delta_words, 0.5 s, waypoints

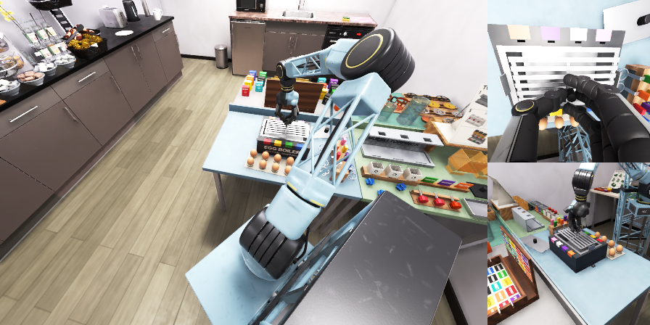R 248 634 846, 16 99 -5, 95 -17 -26, 11, tips 0 -14 175, 30 -1 174, 0 21 178, -30 0 174. Camera 1584, 0 77 64, 100 0 0

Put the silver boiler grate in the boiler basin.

R left 1 down 65 away 3 tipaway 0 close 11t500511495i500501500m500480491r500501500
